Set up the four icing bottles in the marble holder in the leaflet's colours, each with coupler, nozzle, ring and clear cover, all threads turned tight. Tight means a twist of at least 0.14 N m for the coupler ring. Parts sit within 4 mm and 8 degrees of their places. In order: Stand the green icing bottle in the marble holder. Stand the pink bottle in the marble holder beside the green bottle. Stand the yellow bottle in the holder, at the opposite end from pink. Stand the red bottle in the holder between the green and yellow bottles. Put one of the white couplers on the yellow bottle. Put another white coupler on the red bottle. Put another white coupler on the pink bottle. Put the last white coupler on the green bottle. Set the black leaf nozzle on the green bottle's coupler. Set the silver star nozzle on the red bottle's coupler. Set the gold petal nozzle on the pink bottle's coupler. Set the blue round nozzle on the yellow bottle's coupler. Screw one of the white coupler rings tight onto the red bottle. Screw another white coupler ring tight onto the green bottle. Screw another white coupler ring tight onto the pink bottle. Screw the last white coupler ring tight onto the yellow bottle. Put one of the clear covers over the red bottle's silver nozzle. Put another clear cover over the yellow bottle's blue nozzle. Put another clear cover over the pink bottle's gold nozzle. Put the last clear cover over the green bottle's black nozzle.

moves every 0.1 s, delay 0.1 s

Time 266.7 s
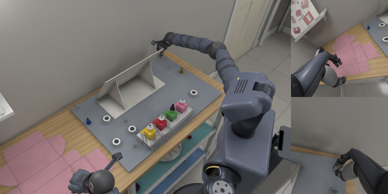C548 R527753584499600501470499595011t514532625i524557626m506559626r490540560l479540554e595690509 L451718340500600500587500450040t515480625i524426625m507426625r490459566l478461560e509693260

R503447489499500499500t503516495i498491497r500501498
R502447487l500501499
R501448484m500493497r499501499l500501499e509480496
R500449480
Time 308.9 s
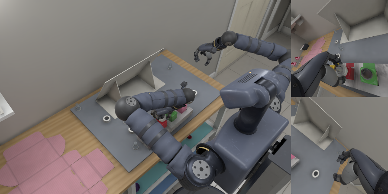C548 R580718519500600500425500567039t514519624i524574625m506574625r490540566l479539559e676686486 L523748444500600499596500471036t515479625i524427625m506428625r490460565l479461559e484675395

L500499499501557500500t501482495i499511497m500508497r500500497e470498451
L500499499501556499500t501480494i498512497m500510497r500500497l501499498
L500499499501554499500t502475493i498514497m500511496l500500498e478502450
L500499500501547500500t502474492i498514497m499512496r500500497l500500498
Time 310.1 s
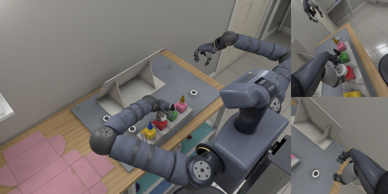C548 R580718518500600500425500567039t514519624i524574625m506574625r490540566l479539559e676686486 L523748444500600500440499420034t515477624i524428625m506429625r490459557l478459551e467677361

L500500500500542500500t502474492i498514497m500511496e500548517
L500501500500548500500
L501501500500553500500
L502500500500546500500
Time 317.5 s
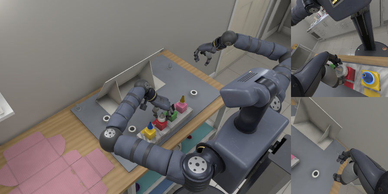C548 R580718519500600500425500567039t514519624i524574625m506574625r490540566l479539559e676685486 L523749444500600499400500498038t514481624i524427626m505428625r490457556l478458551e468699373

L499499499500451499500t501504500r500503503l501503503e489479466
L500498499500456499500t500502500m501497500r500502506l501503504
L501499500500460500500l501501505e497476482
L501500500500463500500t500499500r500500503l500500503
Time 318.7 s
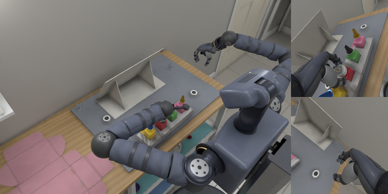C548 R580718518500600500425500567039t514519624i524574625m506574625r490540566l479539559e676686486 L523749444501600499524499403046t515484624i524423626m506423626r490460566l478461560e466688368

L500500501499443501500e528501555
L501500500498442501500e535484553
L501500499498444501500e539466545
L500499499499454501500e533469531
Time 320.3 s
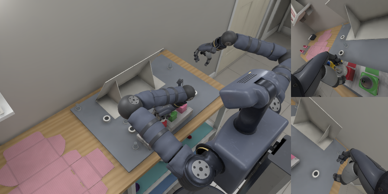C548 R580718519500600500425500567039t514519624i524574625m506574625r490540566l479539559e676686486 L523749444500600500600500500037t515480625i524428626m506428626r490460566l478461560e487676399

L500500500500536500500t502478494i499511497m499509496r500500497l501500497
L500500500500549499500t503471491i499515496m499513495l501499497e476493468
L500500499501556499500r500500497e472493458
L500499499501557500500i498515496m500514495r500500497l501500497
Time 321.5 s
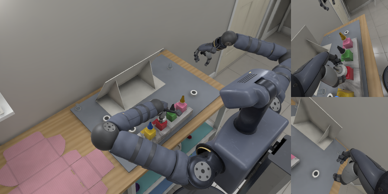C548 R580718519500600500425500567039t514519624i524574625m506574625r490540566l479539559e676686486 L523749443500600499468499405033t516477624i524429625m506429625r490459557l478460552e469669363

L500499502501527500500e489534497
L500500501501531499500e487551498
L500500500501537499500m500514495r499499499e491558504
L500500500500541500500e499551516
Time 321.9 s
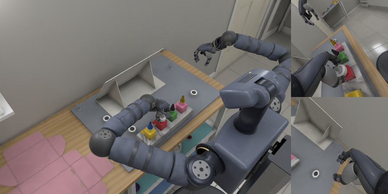C548 R580718518500600500425499567039t514519624i524574625m506574625r490540566l479539559e676686486 L523749444500600499431499428033t515477624i524429625m506429625r490458556l478459551e466682362

L500501500500547500500
L501500500500553500500
L502500500500547500500
L502500499500535500500e513504529
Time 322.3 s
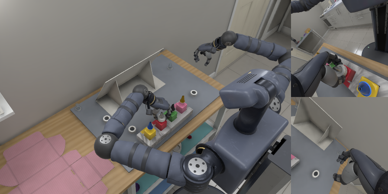C548 R580718518500600500425500567039t514519624i524574625m506574625r490540566l479539559e676686486 L523749444500600500401500489033t514477624i524429625m507429625r490457556l478459551e467698372

L501500498500520500500
L501499499500508500500
L501499499t503473491
hold
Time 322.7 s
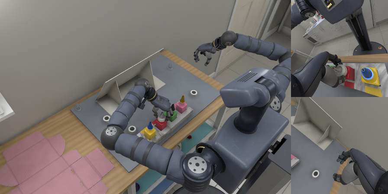C548 R580718518500600500425500567039t514519624i524574625m506574625r490540566l479539559e676686486 L523749444500600500403500523033t514477624i524429625m507429625r490457556l478459551e471699380

Lt503475493i498514497m499513496
Lt501489498i499506499m500506498
L500499499499499500500t500501500i500499500m500499500
L500500499499492500500t500501500i500498500m500498500
L500500500500482500500t500502500i500497500m500497500
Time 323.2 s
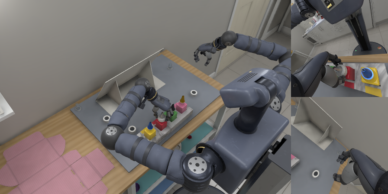C548 R580718519500600500425500567039t514519624i524574625m506574625r490540566l479539559e676686486 L523749444500600500402500522036t514479624i525429626m507428626r490457556l478459551e471699380

L500500500500468500500t500503500i500496500m500496500e488494474
L499500499500454500500t501505500i500496500r500502502l500501502
L499499499500451500500t501503500i499497500r500502506l501503503e487485463
L500498499501455499500r500500505l501502505e492475470
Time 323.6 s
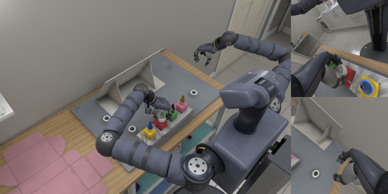C548 R580718519500600500425500567039t514519624i524574625m506574625r490540566l479539559e676687486 L523749444499600499403499476044t514483624i525424626m507423626r490458556l478459552e467697370

L501499499501459499500r500500503
L501500500500463500500r500500502
L501499500500465500500r500500502l500500502
L500500499500466499500r500500502e500495496
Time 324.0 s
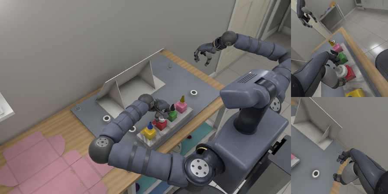C548 R580718518500600500425500567039t514519624i524574625m506574625r490540566l479539559e676686486 L523749444500600500441499419046t515484624i524423626m507423626r490459562l479461556e465685360

L500500499499466499500r500500502l500500502
L500501500499463500500r500500502
L500500501500461501500l501500502
L501500501500456500500r500501501
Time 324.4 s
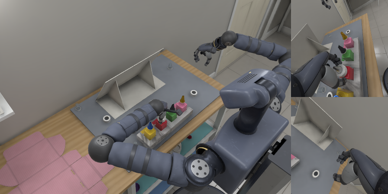C548 R580718518500600500425500567039t514519624i524574625m506574625r490540566l479539559e676686486 L523749443500600499492499400046t515484624i524423626m507423626r490459565l478461559e465686363

L501500501499450500500r500501501
L500501500499446501500e520500551
L500500500499444501500
L501500500498443501500e533491554
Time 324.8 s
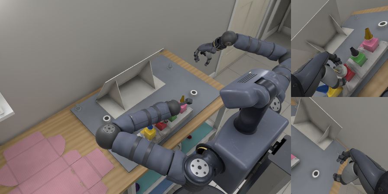C548 R580718518500600500425500567039t514519624i524574625m506574625r490540566l479539559e676686486 L523749444501600500562500422046t515484624i524423626m507423626r490460566l479461560e473687383

L501501500498443500500e536475547
L500500500498449501500e535472537
L500499499498461501500e528479525
L500499499499475501500
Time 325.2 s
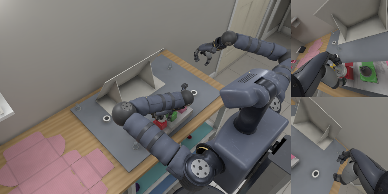C548 R580718519500600500425500567039t514519624i524574625m506574625r490540566l479539559e676686486 L523749444501600500599499489046t515484624i524423626m507423626r490460566l479461560e486678399

hold
hold
L500500499500500500500
hold
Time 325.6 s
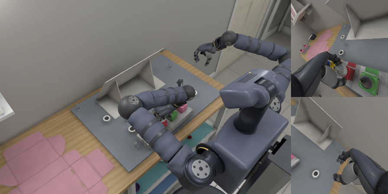C548 R580718519500600500425500567039t514519624i524574625m506574625r490540566l479539559e676686486 L523749444500600500600500504046t515484624i524423626m507423626r490460566l479461560e487677400

hold
Lt500495500i500505500m499506500
hold
L499500500500501500500t500495500i500506500m500506500
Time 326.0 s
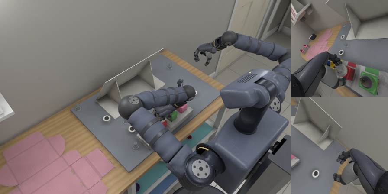C548 R580718519500600500425500567039t514519624i524574625m506574625r490540566l479539559e676686486 L523749444500600500600500504044t515483624i524424626m507424626r490460566l479461560e487678400

L500500500500503500500t500496500i500506500m500506500
L501500500500510500500i500503500m500503499
L501500500500521500500t501486497i499507498m500507497r500499498l500500498e493492490
L500500500500537499500t502475493i498512496m500511495r500500497
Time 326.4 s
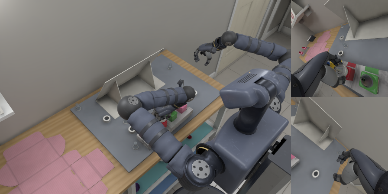C548 R580718519500600500425500567039t514519624i524574625m506574625r490540566l479539559e676686486 L523749444500600500600500497036t515480624i524428626m506429626r490460566l479461560e487677399

L500500500500550499500t502472492i498514496m500513495r500500497l501500497e477491468
L500500499501555500500t502472491i498516496m500514495r500500497
L500499499501557500500r500500497l501499497e471497452
L500499499501556499500r500500497
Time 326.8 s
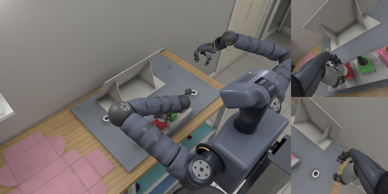C548 R580718519500600500425500567039t514519624i524574625m506574625r490540566l479539559e676686486 L523749444500600499576499435033t515478624i523429625m506430625r490460562l479461557e478674387

L500499499501554499500t502473492r500500497l500500498e477502450
L500499500501548499500r500499497l500500498
L500499500501540499500e495491475
L500500500501535499500r500499498l500499498e501485485
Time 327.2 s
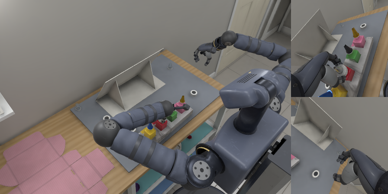C548 R580718518500600500425500567039t514519624i524574625m506574625r490540566l479539559e676686486 L523749444500600499506499400033t515478624i524429625m507430625r490460559l479461554e469674367

L500499500501532499500
L499499501501529500500
L499499502501527500500r500499499l500499499e494517498
L500499501501527500500e488536496
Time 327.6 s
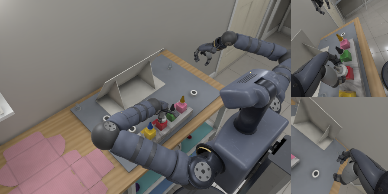C548 R580718519500600500425500567039t514519624i524574625m506574625r490540566l479539559e676686486 L523749444500600499458499409033t515478624i523429625m507430625r490459557l479460552e469669363

L500500500501531499500e487550497
L500500500501537500500e492560506
L499500500500541500500e499553516
L500500500500547500500
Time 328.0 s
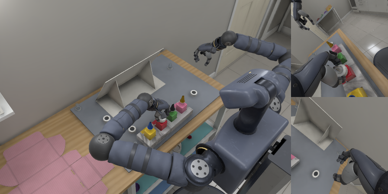C548 R580718518500600500425500567039t514519624i524574625m506574625r490540566l479539559e676686486 L523749444500600500416499445033t515478624i524429625m507430625r490458556l478459551e465694365

L501500500501553500500
L502500500500547500500e515509538
L502500500500534500500
L501500499500520500500
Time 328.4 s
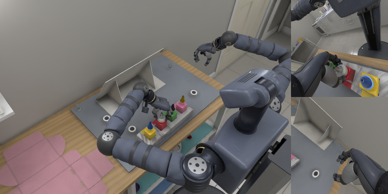C548 R580718519500600500425500567039t514519624i524574625m506574625r490540566l479539559e676686486 L523749444500600500400500505033t515478624i524429625m507430625r490458556l478459551e469699376

hold
hold
hold
Lt502475493i499514497m499512496r499499499
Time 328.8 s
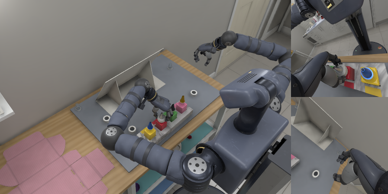C548 R580718518500600500425500567039t514519624i524574625m506574625r490540566l479539559e676686486 L523749444500600500403500522033t515478624i524429625m507430625r490458556l478459551e471700380

L500499500499498500500t501488498i500506499m500506499
L500499500499490500500t500501500i499500500m501500500r500501500
L500499500500479500500t500502500i499498500m500498500r501501501e492494484
L500499499500464500500t501502500i499497500m500497500
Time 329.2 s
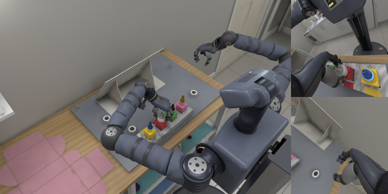C548 R580718519500600500425500567039t514519624i524574625m506574625r490540566l479539559e676686486 L523749444500600499401500512036t514480624i524428626m507429626r490458556l478459551e469699377

L499500499500452500500t501503500i500496500m500496500
L500499499501451500500t501504500i500496500m500495500r500501502l500501502e488481463
L500499499501456499500r499499504l501502505
L501499499500460499500t500501500r499501505l500501504e497474481
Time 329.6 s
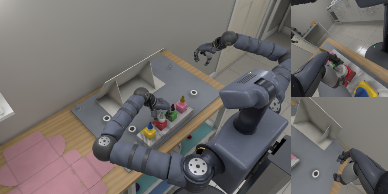C548 R580718518500600500425500567039t514519624i524574625m506574625r490540566l479539559e676687486 L523749444499600500415499447045t515484624i523424626m507424626r491459558l478459552e465692363

L501500500500464500500
L501500500500467500500r500500502l500500502e502474495
L500500499500468499500r500500502
L500500499499467500500r500500502
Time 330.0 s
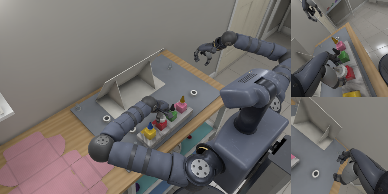C548 R580718518500600500425500567039t514519624i524574625m506574625r490540566l479539559e676686486 L523750444500600500449499414046t515484624i523423626m507423626r490459562l478460556e465683360

L500500500499465500500r500500502l500500502
L500499501500463500500r500500502
L501500501500458500500e508502528
L501501500499451500500r500501501l501500501
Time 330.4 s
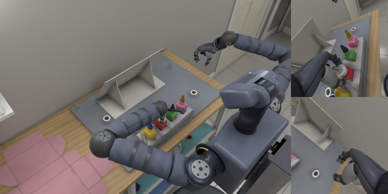C548 R580718518500600500425500567039t514519624i524574625m506574625r490540566l479539559e676686486 L523749444500600499499499400046t515484624i523423626m507423626r490459565l478460559e466682364

L500501500499446501500e519498549
L500500501499444501500
L501500501499444501500e530502552
L501501500498444501500e532494546
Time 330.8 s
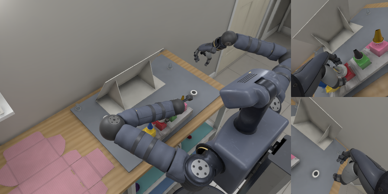C548 R580718518500600500425500567039t514519624i524574625m506574625r490540566l479539559e676686486 L523749444501600500570500428046t515484624i523423626m507423626r490460566l479460559e473682383

L500500499498451501500e531487536
L501500499499463501500e523486523
L501500499499477500500
L500500499499490500500
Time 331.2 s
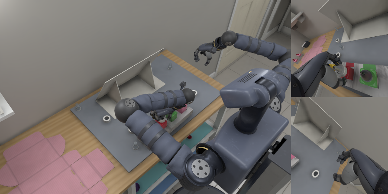C548 R580718519500600500425500567039t514519624i524574625m506574625r490540566l479539559e676686486 L523749444500600501600500491046t515484624i523423626m507423626r490460566l479460559e485679398

hold
hold
hold
Lt500495500i500505500m500506500
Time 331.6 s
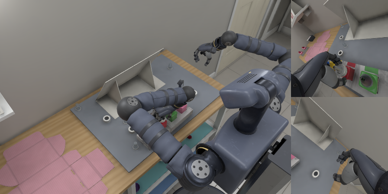C548 R580718518500600500425500567039t514519624i524574625m506574625r490540566l479539559e676686486 L523749444500600500600500500046t515484624i523423626m507423626r490460566l479460559e487679400

L500500500500501500500
Lt500495500i500506500m500506500
L499500499500502500500t500496500i500506500m500500499
L500500499500510500500i500503500m499503499e497494495
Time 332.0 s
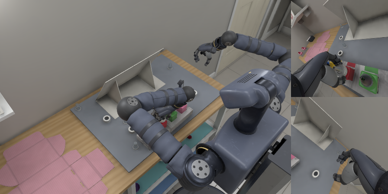C548 R580718518500600500425500567039t514519624i524574625m506574625r490540566l479539559e676686486 L523749444500600500600500499037t515480624i523428626m507428626r490460566l479460559e486679400

L501500500500521500500t501485497i499507498m499508497r500499498l500500498
L500500500500537500500t501480495i499510497m499511497r500500497
L500500499500550499500m500510497r500500497l501500497e476491466
L500499499501555499500t501479494i499512497m500511497r500500497
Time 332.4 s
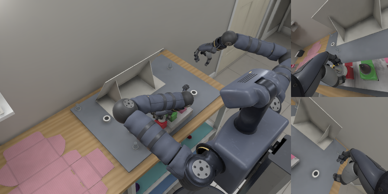C548 R580718519500600500425500567039t514519624i524574625m506574625r490540566l479539559e676686486 L523750444500600499591500458034t516478624i523429625m506429625r490460563l479460558e483676395

L500499499501557500500t501476494i499514497m500513497r500500497l501499498e471498451
L500499499501556500500t501474492i499515496m500514496r500500497l500500498
L500499500501554499500t501472491i498516496m500514495r500500497l500500498e479501451
L500499500501547499500i498515496l500500498
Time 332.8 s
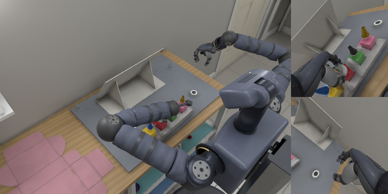C548 R580718518500600500425500567039t514519624i524574625m506574625r490540566l479539559e676686486 L523750444499600499529499404033t516478624i524429625m506430625r490460560l479460555e471675375

L500499500501539499500r500499498l500499498e495490476
L500499500501534499500
L500499501501532499500
L500498501501529499500r500499499l500499498
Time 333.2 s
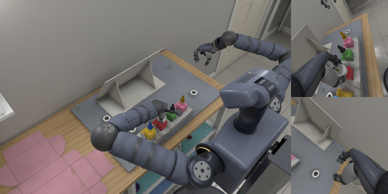C548 R580718519500600500425500567039t514519624i524574625m506574625r490540566l479539559e676686486 L523750443500600499470499404033t516478624i523429625m506430625r490459558l479459552e468672363

L500498501501528500500e493521496
L501498501501528500500e488541496
L501499500500532500500t496472491i499516496m500512496r499499499e489552500
L500499499500539500500e495557509
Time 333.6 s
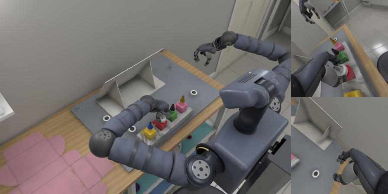C548 R580718519500600500425500567039t514519624i524574625m506574625r490540566l479539559e676686486 L523750444500600499434499425033t521477624i523429626m506432625r490458557l478458551e466679362

Re501502500 L501499498500543499500t490472491r500499499e501554517
L502499498500539499500t485473491i500518495m501509497
L503499497500531500500t481474491i499519495
R501499497500500500500 L503499495500520500500t477474491m503506497
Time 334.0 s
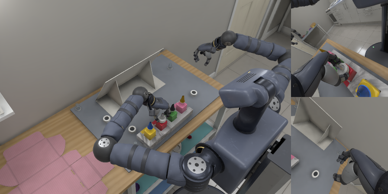C548 R580718519500600500425500567039t514519624i524574625m506574625r490540566l479539559e676686486 L522750445500600500403500474029t531475623i523427626m503437624r490457556l478458551e466700369

L503499495
Li499521494m502503498
Lt510479493i499519495m500508497
Lt513486496i499516496
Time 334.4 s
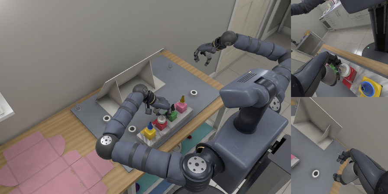C548 R580718519500600500426500567039t514519624i524574625m506574625r490540566l479539559e676686486 L523749445501600500402501482009t503461619i523433625m506441622r490457556l478458551e467701371

Lt511493499i499510498m500501500r500500502l500501501
Lt508508503i499499499m500487503r500501504l501502505
R500498498 Lt509520505i500491500m500481504r500502508
Lt510522504i500490500m500482503r500501505l501501507
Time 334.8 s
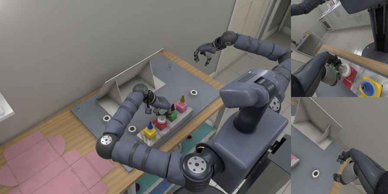C548 R580718519500600500425500567039t514519624i524574625m506574625r490540566l479539559e676686486 L523749445501600500402501482015t505464620i523431625m506437623r490458559l479460554e467701371

Lt511520503i500492501
Lt510512500i500497500r500500502
Lt503503500
Lt499497500r500500502
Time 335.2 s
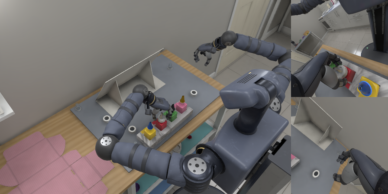C548 R580718518500600500425500567039t514519624i524574625m506574625r490540566l479539559e676686486 L523749444501600500402501483050t518488624i524422625m506423625r490459564l479461559e467701371

Lt497496500r500501502
Lt498497500
hold
hold
hold
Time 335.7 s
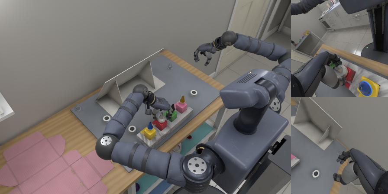C548 R580718518500600500425500567039t514519624i524574625m506574625r490540566l479539559e676686486 L523749444501600500402501483046t515484624i524422625m506423625r490460566l479461559e467701371

L500500500500499501500
L500500500500493501500
L500500499500485500500
L500500499500474500500
L499499499500467500500e493486478
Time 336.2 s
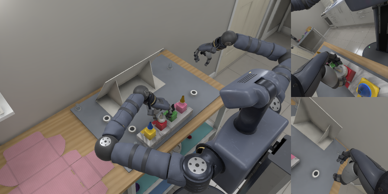C548 R580718519500600500425500567039t514519624i524574625m506574625r490540566l479539559e676686486 L523750444500600499404500471046t515484624i524422625m506423625r490460566l479461559e466700369

L500499499501471500500
L501499500501480499500
L501500500500489499500
hold
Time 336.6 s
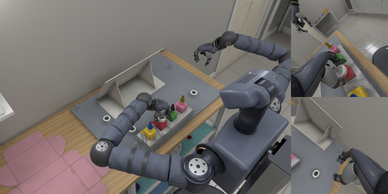C548 R580718518500600500425500567039t514519624i524574625m506574625r490540566l479539559e676686486 L523749444500600500425500434046t515484624i524422625m506423625r490460566l479461559e464695361

hold
hold
Lt500496500i500504500m500504500
Li500505500m500505500
